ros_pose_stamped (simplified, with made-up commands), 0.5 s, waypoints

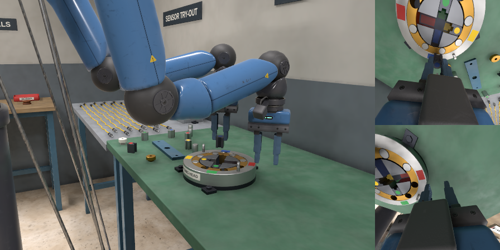R 478 -210 934, 0 0 -100, 64 -77 0, 34. L 472 -32 953, 1 1 -100, -70 72 0, 22. Base. Camera -86 -719 1188, 53 82 -23, 84 -54 0
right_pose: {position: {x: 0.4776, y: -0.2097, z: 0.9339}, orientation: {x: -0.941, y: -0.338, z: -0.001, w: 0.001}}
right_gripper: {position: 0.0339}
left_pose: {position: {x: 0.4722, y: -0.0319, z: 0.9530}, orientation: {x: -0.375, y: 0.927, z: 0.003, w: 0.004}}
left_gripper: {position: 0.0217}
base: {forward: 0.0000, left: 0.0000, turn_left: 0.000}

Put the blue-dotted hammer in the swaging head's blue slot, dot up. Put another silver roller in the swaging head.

right_pose: {position: {x: 0.4774, y: -0.2089, z: 0.9338}, orientation: {x: -0.941, y: -0.337, z: -0.001, w: 0.000}}
left_pose: {position: {x: 0.4520, y: -0.0681, z: 0.9431}, orientation: {x: -0.336, y: 0.942, z: 0.002, w: 0.000}}
left_gripper: {position: 0.0000}
base: {forward: 0.0000, left: 0.0001, turn_left: 0.000}
